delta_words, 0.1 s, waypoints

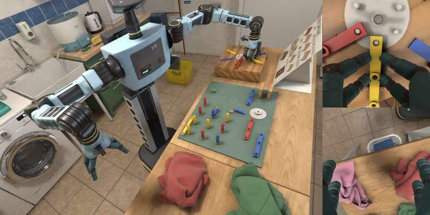R -292 518 323, 0 100 0, 73 0 69, 112, tips 19 -66 131, 19 66 131, -19 66 131, -19 -66 131. L 474 675 1073, 1 100 1, 86 -1 51, 9, tips 19 12 130, 19 -14 130, -19 -15 130, -19 11 131. Base. Camera 776, -13 68 72, 98 19 0

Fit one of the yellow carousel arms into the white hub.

R near 1 tipaway 0 L right 0 ccw 1 tipleft 1 open 10t500505500i500495500m500495500r500506500 B500499500
